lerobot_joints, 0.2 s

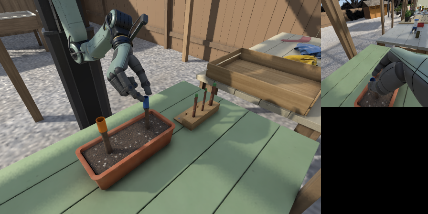R joints -24 5 119 -31 -80 89, 633 139 217, 56 37 -74, 54 -84 -1, 7, tips 19 38 149, 21 76 150, 8 52 87, -14 49 78. Torso joints 761. Camera 1048 -18 495, -71 37 -60, 46 89 0
{"j1.pos": -23.6, "j2.pos": 5.1, "j3.pos": 119.4, "j4.pos": -30.9, "j5.pos": -79.8, "j6.pos": 89.0, "grip.pos": 6, "thumb_x.pos": 19.1, "thumb_y.pos": 38.1, "thumb_z.pos": 148.8, "index_x.pos": 20.7, "index_y.pos": 76.3, "index_z.pos": 150.3, "middle_x.pos": 7.8, "middle_y.pos": 52.3, "middle_z.pos": 87.1, "ring_x.pos": -13.8, "ring_y.pos": 48.6, "ring_z.pos": 78.4, "t1.pos": 761.0}

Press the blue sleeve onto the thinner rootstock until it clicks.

{"j1.pos": -23.4, "j2.pos": 5.7, "j3.pos": 120.0, "j4.pos": -30.6, "j5.pos": -80.8, "j6.pos": 88.3, "grip.pos": 1, "thumb_x.pos": 19.1, "thumb_y.pos": 43.1, "thumb_z.pos": 148.8, "index_x.pos": 20.7, "index_y.pos": 70.3, "index_z.pos": 150.3, "middle_x.pos": 7.5, "middle_y.pos": 52.8, "middle_z.pos": 89.3, "ring_x.pos": -13.8, "ring_y.pos": 48.8, "ring_z.pos": 79.7, "t1.pos": 761.0}
